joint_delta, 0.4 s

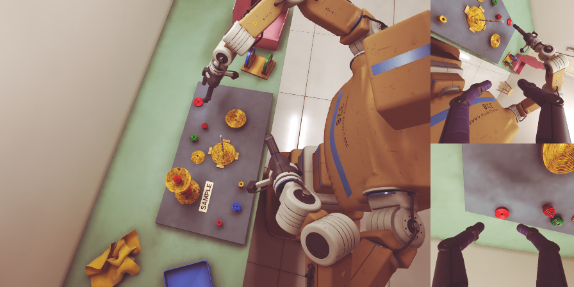R joints 123 16 -127 83 -53 12 62, 562 -199 927, 39 5 -92, -12 99 0, 58, tips 0 -40 146, 0 34 146. L joints 113 50 -53 120 -71 36 -52, 320 112 1161, 12 -76 -64, 42 -55 72, 46, tips 0 36 146, 0 -27 147. Torso joints 415. Base. Camera 393 382 1853, 11 -37 -92, -99 -9 -8

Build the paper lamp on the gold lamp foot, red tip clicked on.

R417483513413518462448498t500504501i500501500 L660453323481496501858479t500490499i500506499 B500500500
